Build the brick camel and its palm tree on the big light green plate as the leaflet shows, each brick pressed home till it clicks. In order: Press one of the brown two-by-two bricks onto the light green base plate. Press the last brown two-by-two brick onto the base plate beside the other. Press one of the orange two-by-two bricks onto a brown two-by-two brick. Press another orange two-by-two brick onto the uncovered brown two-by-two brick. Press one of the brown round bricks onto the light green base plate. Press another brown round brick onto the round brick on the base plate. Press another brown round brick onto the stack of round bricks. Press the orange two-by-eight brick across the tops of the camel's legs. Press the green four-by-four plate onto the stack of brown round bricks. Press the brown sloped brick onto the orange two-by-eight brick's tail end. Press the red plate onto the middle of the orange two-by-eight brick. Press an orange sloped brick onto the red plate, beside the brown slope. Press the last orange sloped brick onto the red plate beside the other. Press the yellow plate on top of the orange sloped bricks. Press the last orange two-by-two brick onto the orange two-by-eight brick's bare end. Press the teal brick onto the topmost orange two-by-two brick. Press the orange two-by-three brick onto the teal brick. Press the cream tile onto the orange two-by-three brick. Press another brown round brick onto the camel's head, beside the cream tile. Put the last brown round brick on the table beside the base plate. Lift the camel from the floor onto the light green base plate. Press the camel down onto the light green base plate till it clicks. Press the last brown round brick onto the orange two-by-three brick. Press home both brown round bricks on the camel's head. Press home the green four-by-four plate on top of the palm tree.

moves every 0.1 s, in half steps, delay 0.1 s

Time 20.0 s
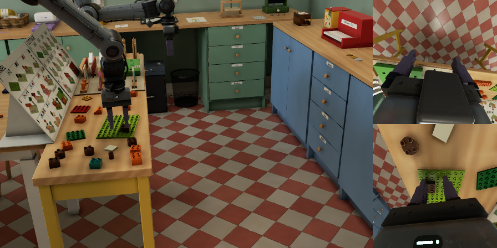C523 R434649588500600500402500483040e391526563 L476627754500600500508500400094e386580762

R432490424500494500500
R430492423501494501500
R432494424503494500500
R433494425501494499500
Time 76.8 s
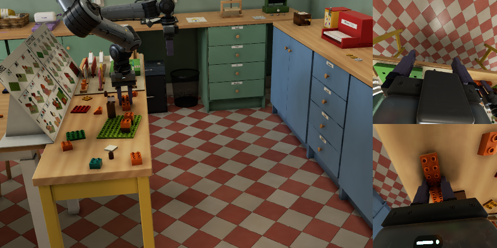C523 R432656665500600500401500485031e414557597 L476627754500600500508500400094e386580762

hold
R501486499
R501470493
R504460467500502500500
R508454441500506500500
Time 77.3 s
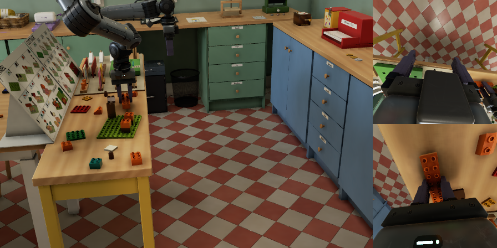C523 R432652664500600500401500485031e414554594 L476627754500600500508500400094e386580762

R512458419500508500500
R512468408499510501500
R514476404499510501500
R514482401500510500500
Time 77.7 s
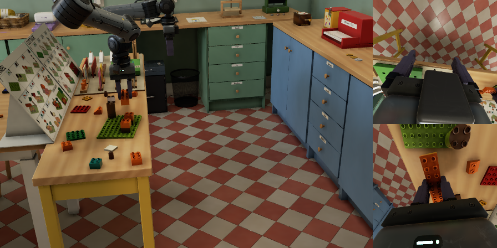C523 R434644648500600500400500491031e410546583 L476627754500600500508500400094e386580762

R515484400500510500500
R515488400500510500500
R516490401500510500500
R514494404500510500500
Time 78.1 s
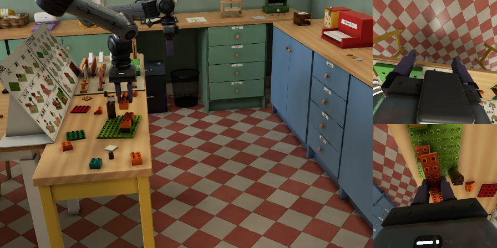C523 R438640625500600500400500499031e402535571 L476627754500600500508500400094e386580762

R511502415500510500500
R511510432500508500500
R507516462
R501520484
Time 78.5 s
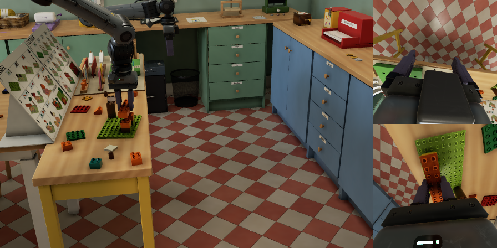C523 R440641606500600500400500506031e397527565 L476627754500600500508500400094e386580762

R499514499
hold
R500500500
hold
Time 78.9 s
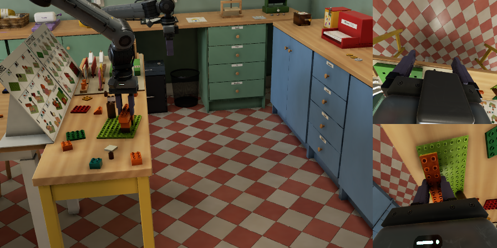C523 R441643605500600500400500506031e397528566 L476627754500600500508500400094e386580762

hold
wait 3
R503500500500502500500e506494500
R504500499
R504500499
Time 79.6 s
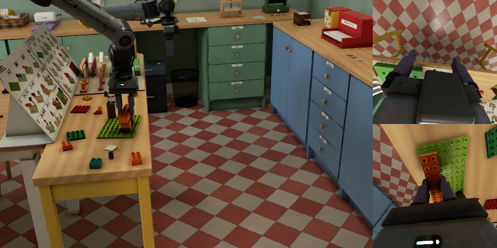C523 R441644604500600500400500507031e398527566 L476627754500600500508500400094e386580762

R500502500
R500506500
R500510500
R500516500
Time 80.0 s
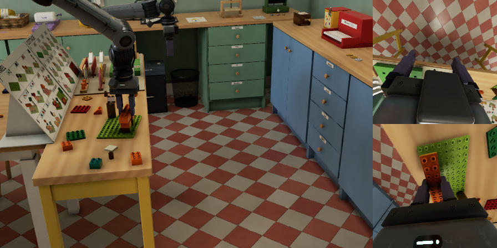C523 R441644604500600500400500507031e398528566 L476627754500600500508500400094e386580762

R500526500
R500530500
R500526500
R500516500
